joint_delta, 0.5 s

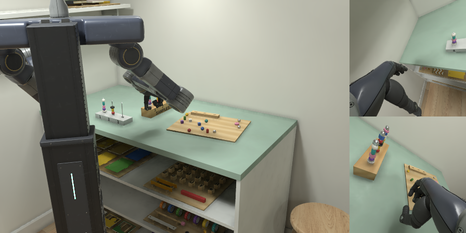R joints 70 45 -95 107 6 -102 92, 438 -338 98, 2 -3 -100, 44 -90 3, 15, tips 17 26 106, 17 68 108, 6 43 74, -10 40 66, -21 39 60. L joints -44 41 52 112 -24 -98 -24, 495 182 218, 0 0 -100, -100 0 0, 96, tips 15 12 123, 21 -106 124, 4 -106 125, -13 -107 122, -28 -104 102. Torso joints 633. Base. Camera -1185 -183 683, 92 -15 -36, -17 -99 -2

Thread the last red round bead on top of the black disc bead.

R624465486481468457572499t500500500i500500500m500500500r500500500l500500500 B500500500
